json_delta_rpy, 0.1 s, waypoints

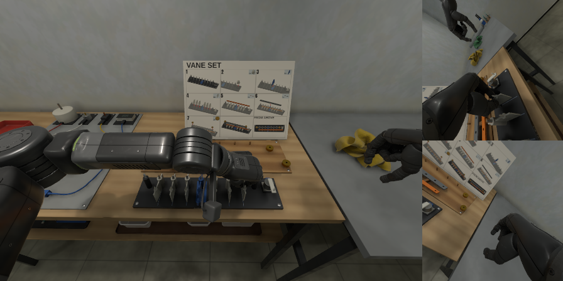R 400 -383 972, 0 -1 -100, 100 -1 0, 21, tips 15 21 124, 15 72 125, 6 43 74, -10 40 66, -21 39 59. L 420 -93 876, 26 -9 -96, -10 99 -12, 0, tips 15 -39 124, 17 -52 126, 6 -45 63, -10 -43 56, -22 -42 50. Base. Head 0 32. Camera 169 -2 1265, 74 0 -67, 0 -100 0

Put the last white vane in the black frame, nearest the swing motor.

{"right": {"position": {"x": 0.1, "y": 0.3, "z": 0.1}, "grip": 0.23, "thumb": {"thumb_x": 0.2, "thumb_y": -0.4, "thumb_z": 0.0}, "index": {"index_x": -0.1, "index_y": -0.4, "index_z": 0.0}, "middle": {"middle_x": -0.1, "middle_y": 0.2, "middle_z": 0.3}, "ring": {"ring_x": -0.1, "ring_y": 0.1, "ring_z": 0.2}, "little": {"little_x": 0.1, "little_y": -0.5, "little_z": -0.1}}, "left": {"position": {"x": -0.4, "y": 0.0, "z": -10.4}, "rotation": {"roll": 0.3, "pitch": -0.2, "yaw": 0.0}, "grip": 0.01, "thumb": {"thumb_x": 1.5, "thumb_y": -6.0, "thumb_z": -2.0}, "index": {"index_x": 1.0, "index_y": 6.0, "index_z": -2.0}, "middle": {"middle_x": 0.0, "middle_y": 0.4, "middle_z": 0.2}, "ring": {"ring_x": -0.3, "ring_y": 0.6, "ring_z": 0.2}, "little": {"little_x": 0.4, "little_y": 0.0, "little_z": -0.1}}, "base": {"forward": 0.3, "left": -0.5, "turn_left": 0.0}, "head": {"pan": -0.1, "tilt": -0.2}}
